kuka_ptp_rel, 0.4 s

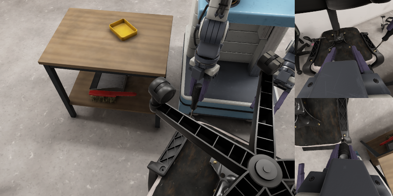R joints 11 31 125 2 16 22, 654 -253 662, 13 -1 -99, -57 -82 -6, 27. L joints -29 58 141 0 -84 0, 679 -38 650, 79 -45 -42, -49 -87 0, 50. Torso joints 494. Camera 1136 -346 1288, -58 -9 -81, -14 99 -1

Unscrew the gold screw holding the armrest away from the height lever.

R: PTP_REL {A1 0.01, A2 0.21, A3 0.01, A4 0.01, A5 -0.22, A6 -0.02}
R: GRIP(0.1)
